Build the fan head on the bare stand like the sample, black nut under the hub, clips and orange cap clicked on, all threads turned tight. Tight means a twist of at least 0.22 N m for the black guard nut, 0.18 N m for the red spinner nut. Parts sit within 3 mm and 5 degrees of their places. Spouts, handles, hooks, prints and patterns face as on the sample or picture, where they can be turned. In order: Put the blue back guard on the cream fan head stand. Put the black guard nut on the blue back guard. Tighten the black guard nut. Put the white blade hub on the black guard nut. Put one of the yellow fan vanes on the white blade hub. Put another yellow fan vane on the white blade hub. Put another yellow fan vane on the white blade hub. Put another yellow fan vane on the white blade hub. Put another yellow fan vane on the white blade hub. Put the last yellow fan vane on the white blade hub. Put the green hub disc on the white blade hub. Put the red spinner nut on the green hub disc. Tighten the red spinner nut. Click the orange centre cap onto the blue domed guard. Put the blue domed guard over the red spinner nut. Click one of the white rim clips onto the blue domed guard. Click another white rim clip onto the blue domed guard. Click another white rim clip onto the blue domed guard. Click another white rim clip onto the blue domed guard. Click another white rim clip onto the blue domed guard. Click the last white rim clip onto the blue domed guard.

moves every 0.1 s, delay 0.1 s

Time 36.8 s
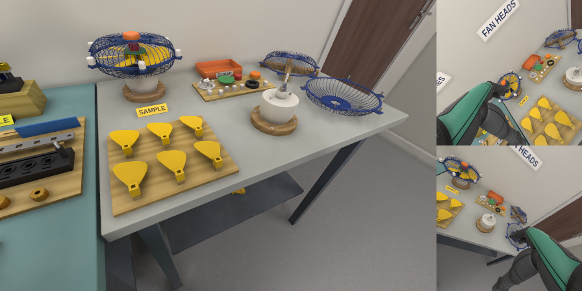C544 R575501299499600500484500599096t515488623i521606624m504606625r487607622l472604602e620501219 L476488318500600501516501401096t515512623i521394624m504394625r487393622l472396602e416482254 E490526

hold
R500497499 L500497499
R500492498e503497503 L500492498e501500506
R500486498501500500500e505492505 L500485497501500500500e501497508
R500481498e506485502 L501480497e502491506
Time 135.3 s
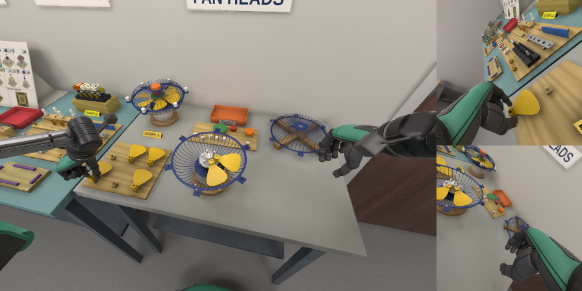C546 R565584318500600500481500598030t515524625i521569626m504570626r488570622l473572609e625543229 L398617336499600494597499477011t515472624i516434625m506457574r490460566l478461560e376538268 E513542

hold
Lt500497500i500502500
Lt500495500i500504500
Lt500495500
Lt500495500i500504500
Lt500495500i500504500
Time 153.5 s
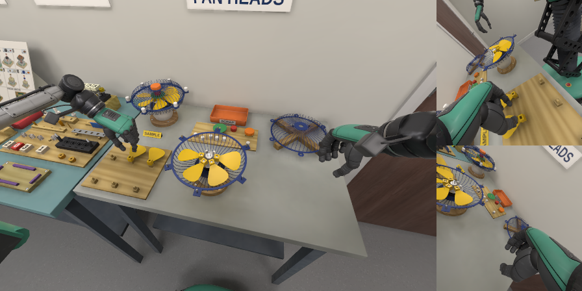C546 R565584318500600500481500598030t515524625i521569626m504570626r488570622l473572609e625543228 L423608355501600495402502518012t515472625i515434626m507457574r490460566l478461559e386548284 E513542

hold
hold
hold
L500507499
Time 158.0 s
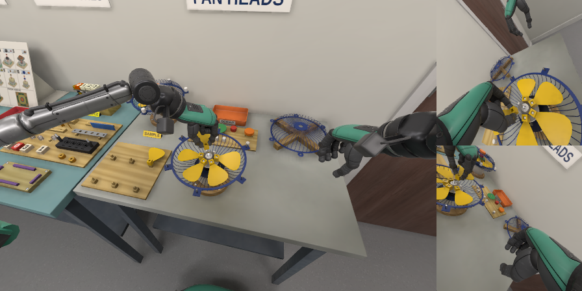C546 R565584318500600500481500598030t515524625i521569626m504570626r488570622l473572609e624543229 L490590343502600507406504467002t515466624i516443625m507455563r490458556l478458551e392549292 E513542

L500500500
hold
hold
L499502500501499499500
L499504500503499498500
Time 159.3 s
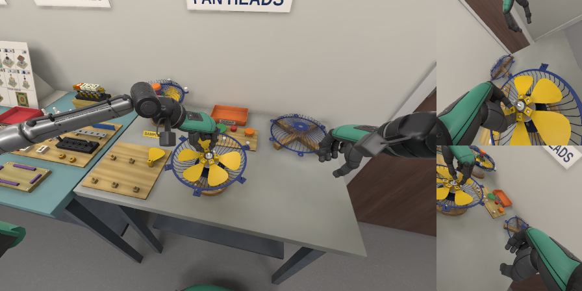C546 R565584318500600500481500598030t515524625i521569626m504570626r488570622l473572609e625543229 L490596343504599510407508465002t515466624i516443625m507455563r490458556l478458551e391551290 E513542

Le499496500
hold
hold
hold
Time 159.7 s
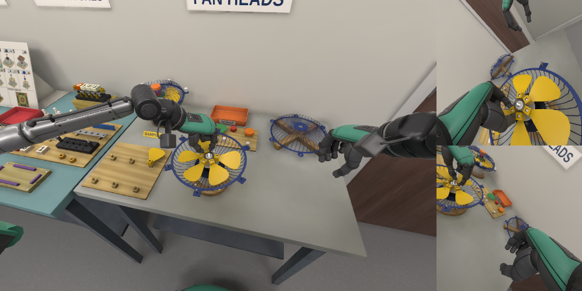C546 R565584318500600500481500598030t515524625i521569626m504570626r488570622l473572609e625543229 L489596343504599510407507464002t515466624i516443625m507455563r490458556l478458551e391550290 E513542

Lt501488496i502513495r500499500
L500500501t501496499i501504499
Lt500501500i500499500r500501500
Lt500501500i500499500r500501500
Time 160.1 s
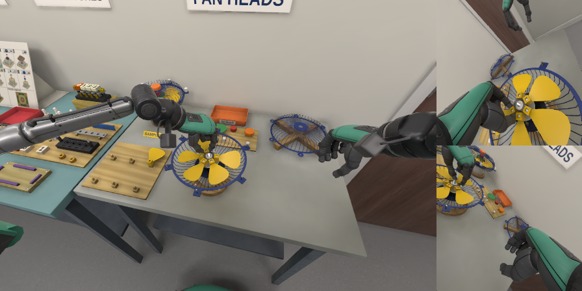C546 R565584318500600500481500598030t515524625i521569626m504570626r488570622l473572609e625543229 L489596343504599510407507464003t515467624i516442626m507455563r490457556l478458551e391550290 E513542

L499499501t500502500i500498500
L499498501t500502500
L499497502t500505500i499494500m500500502r500500501l500501501
L500496501r500502503l501503503
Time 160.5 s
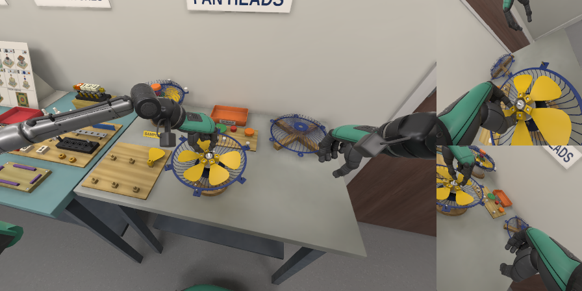C546 R565584318500600500481500598030t515524625i521569626m504570626r488570622l473572609e625543229 L489596344504599510407507464007t515469624i516439626m507455563r490458556l478458551e391550290 E513542

Lt500502500m500501507r500501506l501502506
Lm500501504r500501504l501501504
Lm500502505r500500503
Lm499501504r500500502l500500502
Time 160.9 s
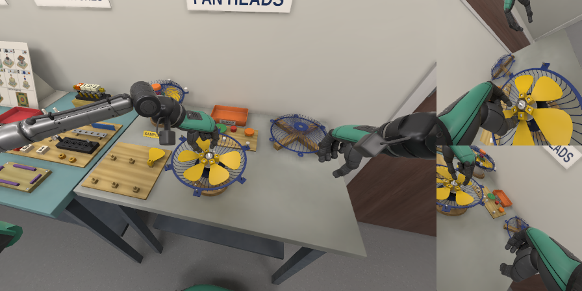C546 R565584318500600500481500598030t515524625i521569626m504570626r488570622l473572609e625543229 L489595344504599510407507464012t515472624i515434626m507456569r490460562l479460556e391550290 E513542

L500498500l500500503
L499490500r500500502l500500502
L496482501500501500500m500499502r500500502l500500502
L481478504498506501500r500500502
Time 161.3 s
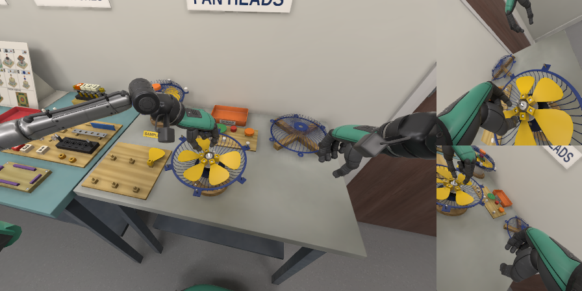C546 R565584318500600500481500598030t515524625i521569626m504570626r488570622l473572609e625543229 L489592344504599510407508465011t515472624i515434626m506458572r490460564l478460558e391549290 E513542

L464479506497512501500
L451489508496517501500
L445501509495519501500
L444511509495520501500m500500501
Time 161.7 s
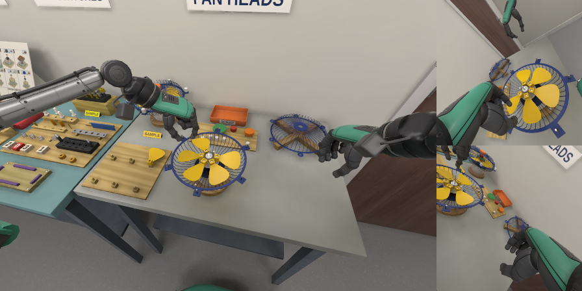C546 R565584318500600500481500598030t515524625i521569626m504570626r488570622l473572609e625543229 L472586347504600505402505483012t515472624i515434626m506457574r490460565l478460559e387545286 E513542

L445518509495519502500
L449526508495518503500
L454532508496516503500
L464537506497513502500
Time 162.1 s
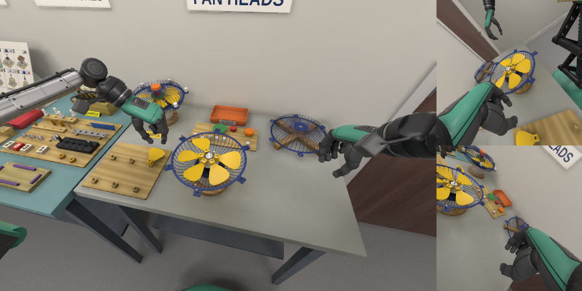C546 R565584318500600500481500598030t515524625i521569626m504570626r488570622l473572609e625543229 L450595350501600497401502510012t515472624i515434626m506457574r490460565l478460559e385546284 E513542

L474537504498509502500
L486531502499505502500e505506505
L494522500
L498511500500501501500
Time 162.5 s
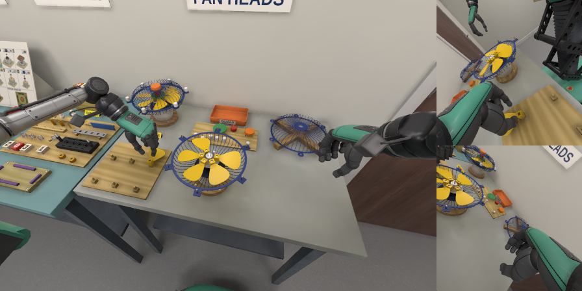C546 R565584318500600500481500598030t515524625i521569626m504570626r488570622l473572609e625543229 L440609352499600495402500522012t515472624i515434626m506457574r490460565l478460559e388550286 E513542

hold
L500500500500500500500
hold
L500501499
L500507499
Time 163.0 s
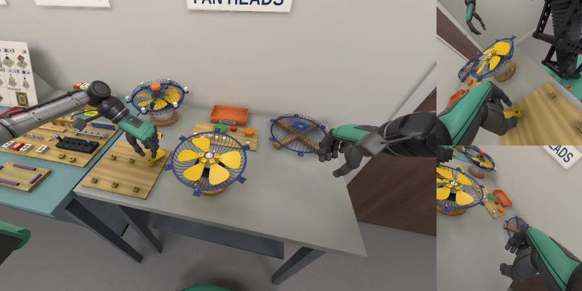C546 R565584318500600500481500598030t515524625i521569626m504570626r488570622l473572609e625543229 L440611352499600495403500522012t515472624i515434626m506457574r490460565l478460559e389550287 E513542

L500513500500499500500
L500514500
L500511500
L501506500
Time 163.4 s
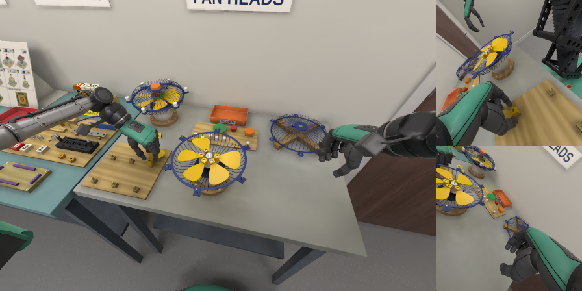C546 R565584318500600500481500598030t515524625i521569626m504570626r488570622l473572609e625543229 L440616352499600495402500521012t515472624i515434626m506457574r490460565l478460559e389552287 E513542

hold
L500500499
hold
Lt500498500i500505499
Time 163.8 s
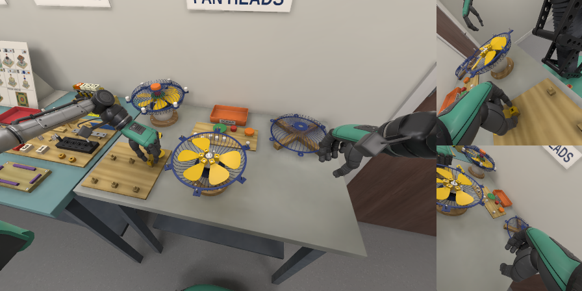C546 R565584318500600500481500598030t515524625i521569626m504570626r488570622l473572609e625543229 L440617352499600495402500521012t515472624i515434626m506457574r490460565l478460559e389552287 E513542

Lt501495500i501507500
hold
Lt500496500i501505500
Lt500496500i501506500
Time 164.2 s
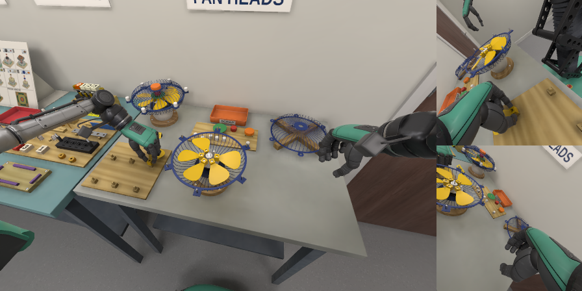C546 R565584318500600500481500598030t515524625i521569626m504570626r488570622l473572609e625543229 L440617351499600495402500521004t515468624i516440626m506457574r490460565l478460559e389552287 E513542

Lt500501500i500502499
Lt501495498i501508497m500500499l501500499
Lt501488496i502514495m500500497r500500497l501500498
Lt502483494i503517493l501500497
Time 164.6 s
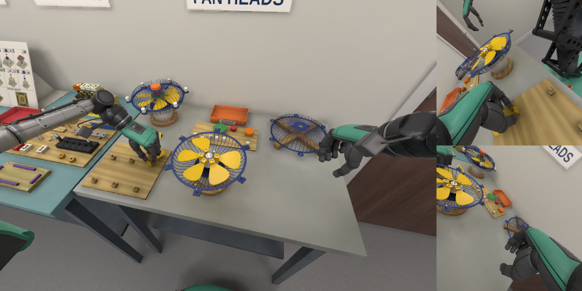C546 R565584318500600500481500598030t515524625i521569626m504570626r488570622l473572609e625543229 L440617351499600495402500521002t515467624i516442626m506457573r490460565l479460559e389552287 E513542

Lt501484495m500500497r500500497
Li503517493m500500497r500500497l500500498
Lm500500497l500500498
Lm500500497r500500497l500500498
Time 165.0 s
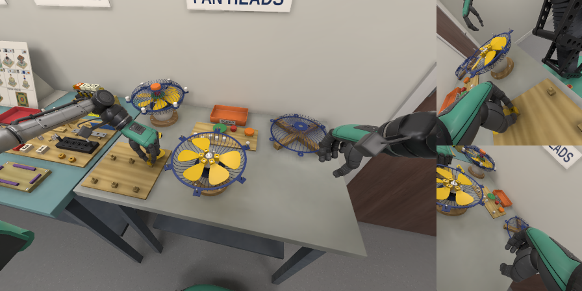C546 R565584318500600500481500598030t515524625i521569626m504570626r488570622l473572609e625543229 L440617352499600495402500521001t515466624i517442625m506457570r491460561l479460556e389552287 E513542

L499498500m500500497r500500497l500499498
L499493500
L500485500t502485495m500500497r499499498l500499498
L501477500
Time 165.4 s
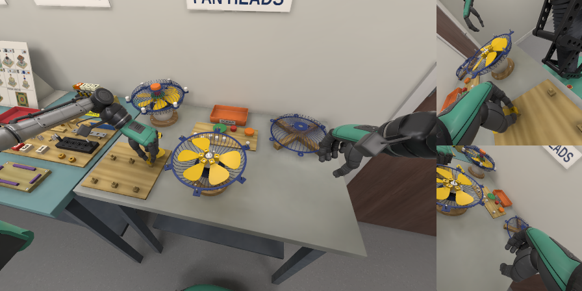C546 R565584318500600500481500598030t515524625i521569626m504570626r488570622l473572609e625543229 L440614351499600495402500521001t515466624i517442625m506456566r490460558l479459553e389551287 E513542

L502470499
L507461498500502500500m500499498r500499499l500499498
L514454497500503500500
L525454496501505500500
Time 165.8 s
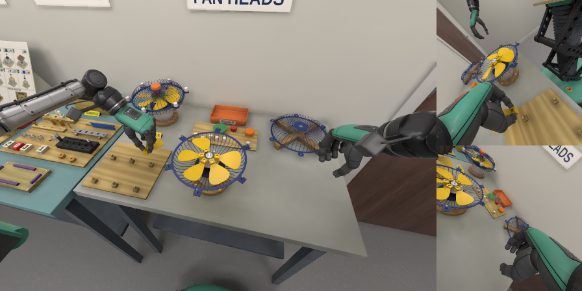C546 R565584318500600500481500598030t515524625i521569626m504570626r488570622l473572609e625543229 L443598351499600495403500524002t515466624i517443625m506456563r490459557l478458551e388548287 E513542

L534458495501508499500t503484495m500499499r500498499e508492512
L542467493501510499500
L547476492501511500500
L551485492501511499500
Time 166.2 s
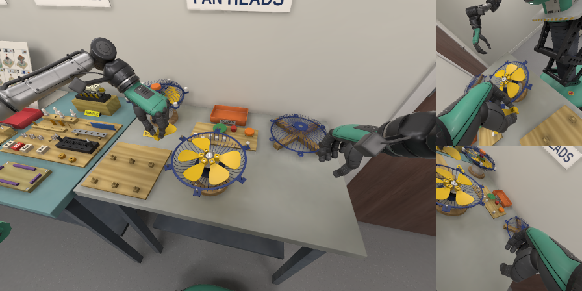C546 R565584318500600500481500598030t515524625i521569626m504570626r488570622l473572609e625543229 L458584348499600497406500535002t516466624i517443625m506455563r490457556l478458551e391546291 E513542

L554492492502512499500
L554501491502512499500
L552507491502512498500e530506520
L546513492501510498500
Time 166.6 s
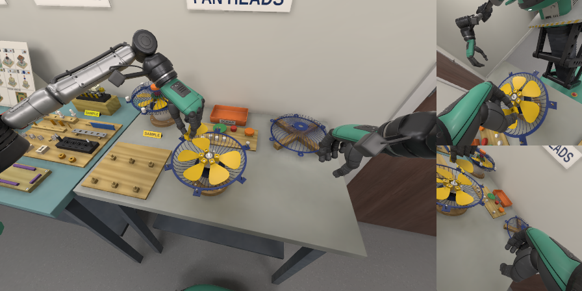C546 R565584318500600500481500598030t515524625i521569626m504570626r488570622l473572609e625543229 L481582344500600500414500551002t516466624i517443625m506455563r490457556l478458551e403549301 E513542

L537517493501508499500
L524517495501505499500
L512514498501503499500
L504508499
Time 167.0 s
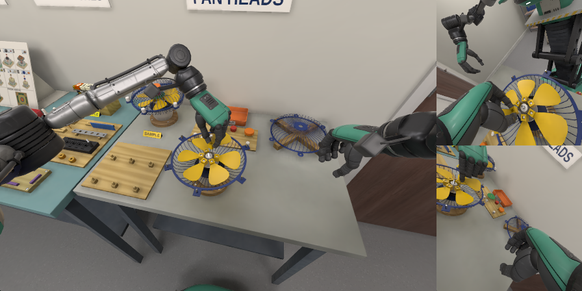C546 R565584318500600500481500598030t515524625i521569626m504570626r488570622l473572609e624543229 L495589342501600501420500560002t516466624i517443625m506455563r490457556l478458551e414552307 E513542

hold
L500500500
hold
hold
L500502500501497499500
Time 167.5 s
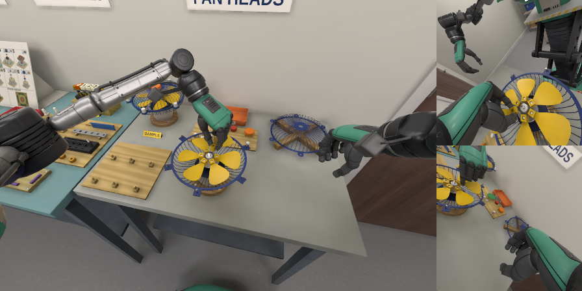C546 R565584318500600500481500598030t515524625i521569626m504570626r488570622l473572609e625543229 L496591342501600501420500561002t516466624i517443625m506455563r490457556l478458551e415553307 E513542

L500504499501495498500
L499505499501496499500
L500505500
L500506500t503484494i501516494
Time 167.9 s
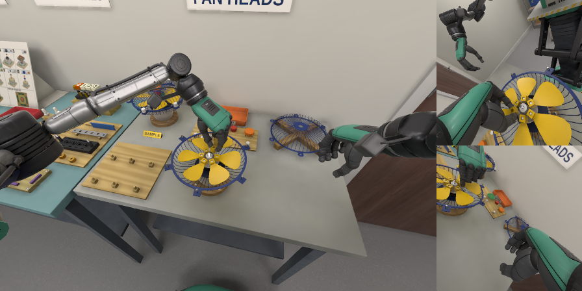C546 R565584318500600500481500598030t515524625i521569626m504570626r488570622l473572609e625543229 L496593342503600503417501556002t516466624i517443625m506455563r490457556l478458551e413554306 E513542

L500506500
L500505500500501500500
L500505499
L500506499500501500500
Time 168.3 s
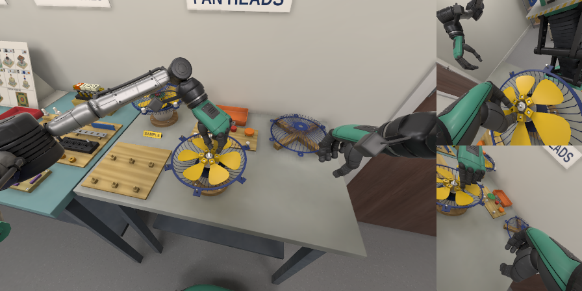C546 R565584318500600500481500598030t515524625i521569626m504570626r488570622l473572609e625543229 L496595342503600503418500557002t517465624i516442626m506455562r490457556l478458551e413555305 E513542

L501504499500501500500
L501502500
hold
hold
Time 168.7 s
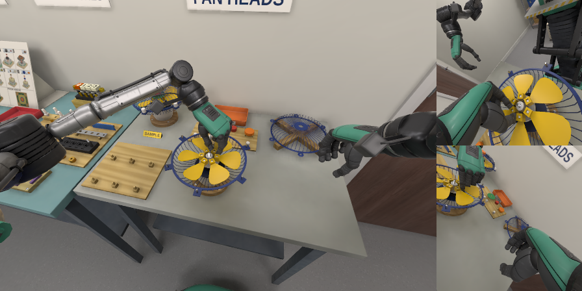C546 R565584318500600500481500598030t515524625i521569626m504570626r488570622l473572609e625543229 L496596342502600503418500558002t516466624i516443625m506455562r490457556l478458551e413555305 E513542

L500500500t502486496i502514495
Lt501494498i501506498
L500499500t500501500i500499500
Lt500501500i500499500
L501499501t501501500i500498500
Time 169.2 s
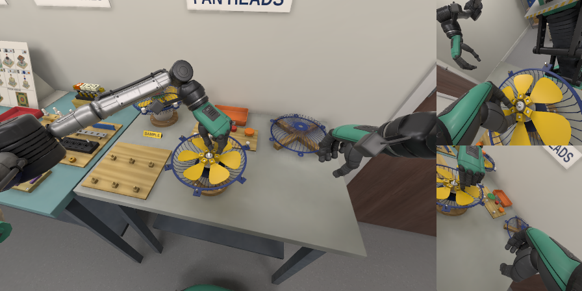C546 R565584318500600500481500598030t515524625i521569626m504570626r488570622l473572609e625543229 L496596342502600503419500558004t516467624i516442626m507455562r490457556l478458551e413555306 E513542

L501498502t500502500i499498500
L501497501t500504500i499495500m500500501
L501496500t499505500i499494500m500500502r500501502l500501501
L500497500t500503500m500501504r500502506l501502505
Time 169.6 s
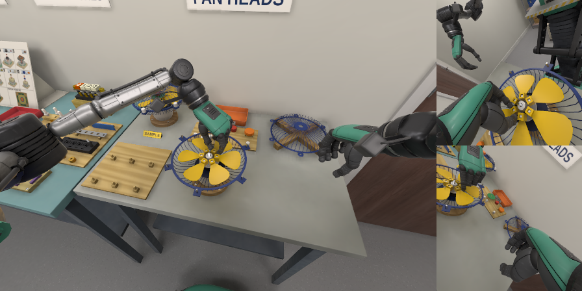C546 R565584318500600500481500598030t515524625i521569626m504570626r488570622l473572609e625543229 L496595342503600503418500558009t516470624i515437626m507455563r490457556l478458551e414555306 E513542

Li500498500m500502508r500502504l501503505
Lm500501504r500503504l501501506
Lt499500501m500502504r500501505
L500498500t499503501i500497500m500501503l500500503
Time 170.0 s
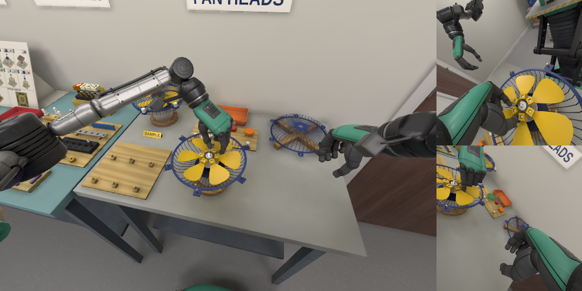C546 R565584318500600500481500598030t515524625i521569626m504570626r488570622l473572609e625543229 L496595343503600503418500558012t516473624i515434626m507457569r490460561l479461556e414555306 E513542

L500489500t500508500i500492500m500501503r500499503
L500480503500498500500t500513500i500487500m500500502l500500501
L501475518500489500500t500516500i500484500m500499502l500500501e502487505
L502478535499480500500t500517500i500484500
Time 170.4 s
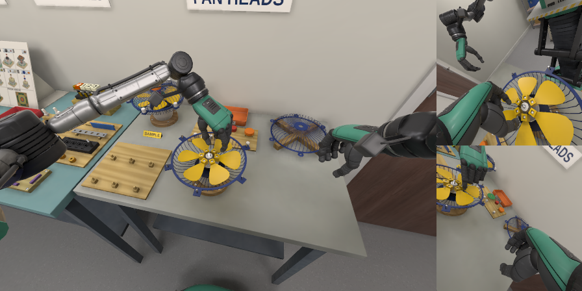C546 R565584318500600500481500598030t515524625i521569626m504570626r488570622l473572609e625543229 L496589344503600503417500555027t515483625i515423626m507458573r490460566l479461559e414552307 E513542

L503493548499473500500
L504510555499468500500
L504522556500467500500
L503529554500468500500
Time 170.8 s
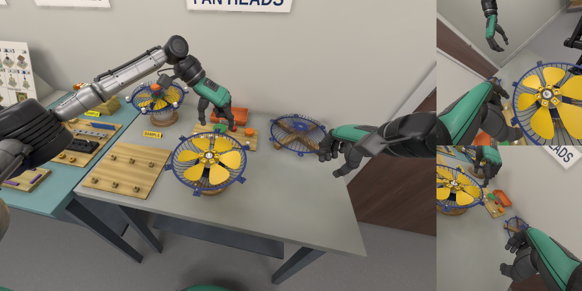C546 R565584318500600500481500598030t515524625i521569626m504570626r488570622l473572609e625543229 L498587362502600501403501522048t515496625i515410626m507457574r490460566l479461560e419550309 E513542

L503533552500469500500e521505506
L503536550501471500500e525504506
L502536544501474500500
L502535536501479499500
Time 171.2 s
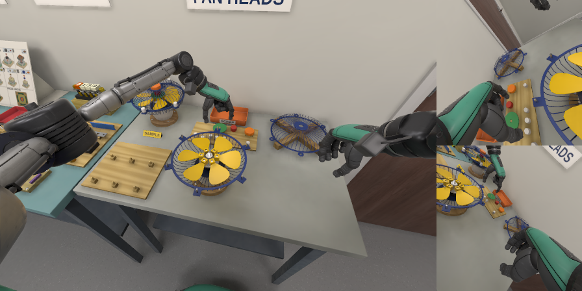C546 R565583318500600500481500598030t515524625i521569626m504570626r488570622l473572609e625543229 L499600385501600500403501477049t515497625i515410626m507457574r490460566l479461560e429552312 E513542

L501530524501486500500
L501522513501492500500
L500512505
L500504501501499500500
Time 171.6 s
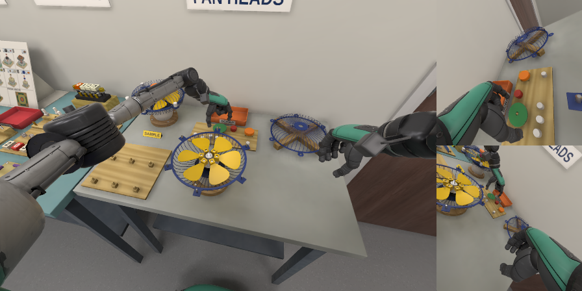C546 R565584318500600500481500598030t515524625i521569626m504570626r488570622l473572609e624543229 L500613396502600500411502455049t515497625i515410626m507457574r490460566l479461560e440555313 E513542

hold
hold
L500508500
L500514500
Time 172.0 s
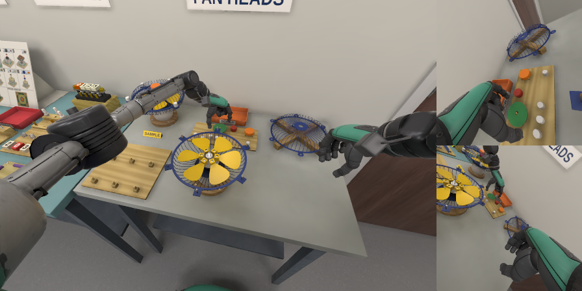C546 R565584318500600500481500598030t515524625i521569626m504570626r488570622l473572609e625543229 L500614397502600501411502455049t515497625i515410626m507457574r490460566l479461560e441556313 E513542

L500515499
L499512499
L500507500
hold
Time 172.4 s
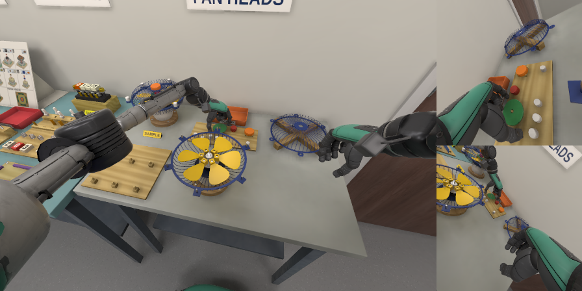C546 R565584318500600500481500598030t515524625i521569626m504570626r488570622l473572609e625543229 L499620396502600501411502455049t515497625i515410626m507457574r490460566l479461560e442558312 E513542

L500499500
hold
Lt500498500i500501500
Lt500496500i500503500
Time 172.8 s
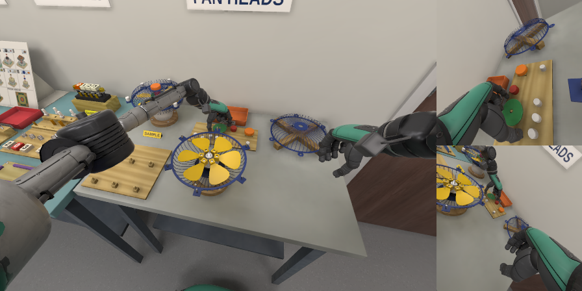C546 R565584318500600500481500598030t515524625i521569626m504570626r488570622l473572609e625543229 L500620396502600501411502455046t515495625i515411626m507457574r490460566l479461560e443558312 E513542

Lt500496500
Lt500496500i500503500
Lt500496500i500503500
Lt500496500i500503500
Lt500497500i500503500
Lt500497500i500503500
Lt500497500i500504500
Lt500497500i500504500
Lt500501500i500500499
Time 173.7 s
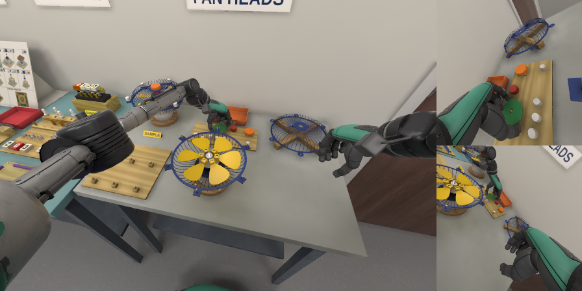C546 R565584318500600500481500598030t515524625i521569626m504570626r488570622l473572609e625543229 L500620396502600501411502455036t515488625i515418626m507457574r490460566l479461560e443558312 E513542

Lt500496500i500504500m500500499l500500499
Lt500492499i500508499m500500497r500500497l501500497
hold
Lt501490499i501509499m500500497r500500497l501499497
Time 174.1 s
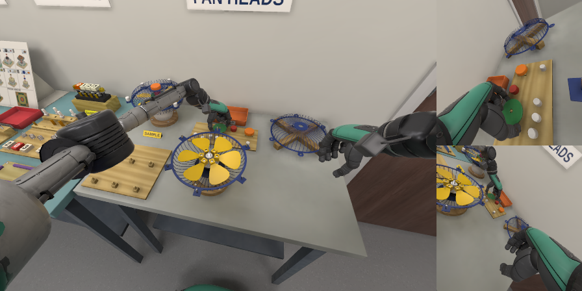C546 R565584318500600500481500598030t515524625i521569626m504570626r488570622l473572609e625543229 L500620396502600501411502455034t515488624i515419625m507457572r490460564l479461558e443558312 E513542

Lm500500497r500500497l501500498
Lt500490499m500500497l500500498
Lm500500497r500500497l500500498
hold
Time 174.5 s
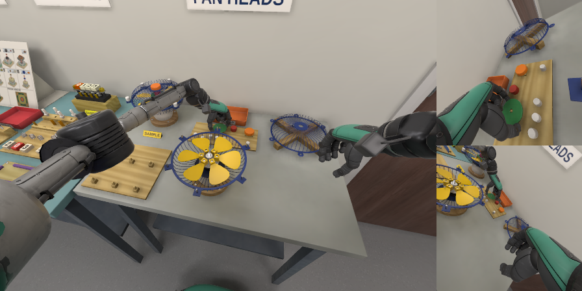C546 R565584318500600500481500598030t515524625i521569626m504570626r488570622l473572609e625543229 L500620396502600501411502455034t515487624i515420625m507457568r491460561l479460555e443558312 E513542

L500499500m500500497r500500497l500499498
L500494500
L500487499m500500497r499499498l500499498
L499478498
L499469496
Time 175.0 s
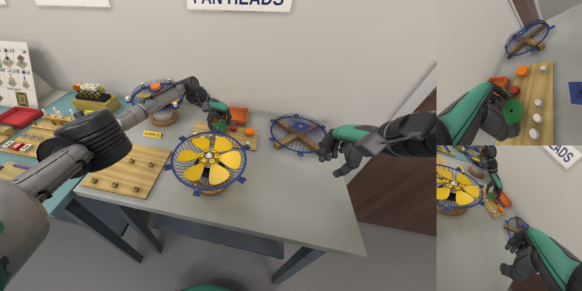C546 R565584318500600500481500598030t515524625i521569626m504570626r488570622l473572609e625543229 L500618396502600501411502455034t515487624i515419625m507457565r490460557l479459552e441557312 E513542

L499460490m500499499r500499499l500499499e473486501
L498454483500501500500e467483499
L496455473
L495460464500502500500m500499500r500498499
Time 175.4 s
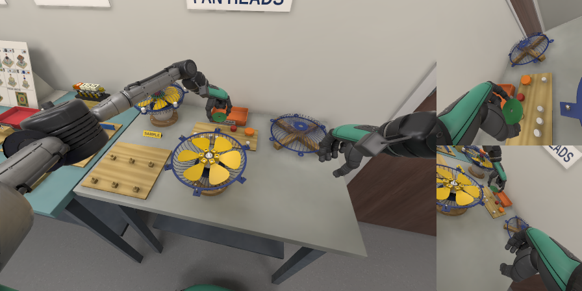C546 R565584318500600500481500598030t515524625i521569626m504570626r488570622l473572609e625543229 L499601392502600502411502455034t515487624i515419625m507456563r490458556l478458551e430552312 E513542

L494469456499502500500
L494475451499503500500
L493484448499503500500
L493491446499503500500e466495481
